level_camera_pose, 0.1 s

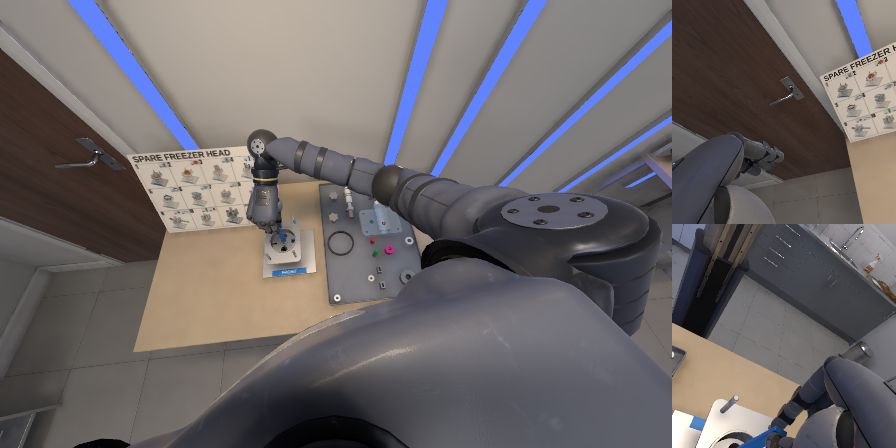R -163 562 279, 0 100 -8, -11 -8 -99, 0, tips 15 37 124, 16 52 126, 6 45 63, -10 42 56, -22 41 51. L -568 256 39, 0 100 0, 48 0 -88, 96, tips 15 12 123, 21 -106 124, 4 -106 125, -13 -107 122, -28 -104 102. Base. Head -29 62. Camera 792, 0 89 46, 100 0 0
R459640320500600492489492401000t500500500i500500500m500500500r500500500l500500500 L358564260500600500548500412096t500500500i500500500m500500500r500500500l500500500 B500500500 E500500

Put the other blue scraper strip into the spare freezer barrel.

R450644321501600492504492400000t501507497i501492497l501499501
